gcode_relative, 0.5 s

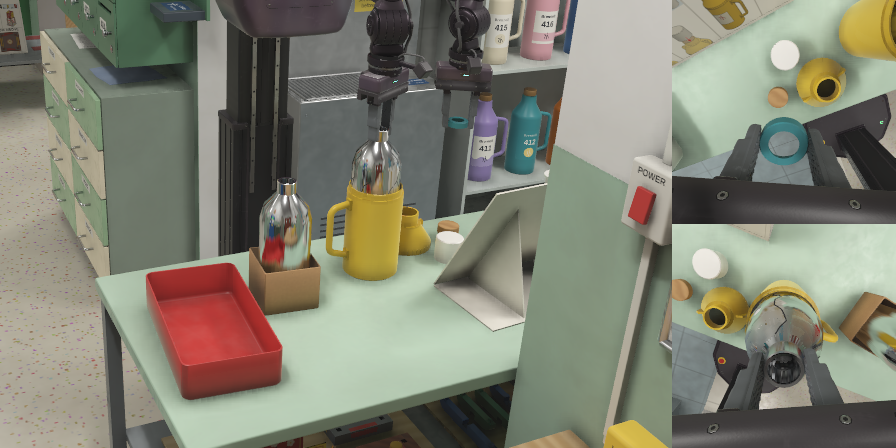R 491 18 302, -1 0 -100, 49 -87 0, 36. L 450 226 287, 0 0 -100, -45 -89 0, 42. Base. Camera 1995 -845 924, -80 42 -43, 44 90 5

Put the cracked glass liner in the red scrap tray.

T1 G91 G1 X-0.2 Y-1.6 Z109.3 A0.0 B0.0 C0.0 S21.3
T2 G91 G1 X-0.3 Y-0.1 Z0.2 A0.0 B0.0 C0.0 S29.6
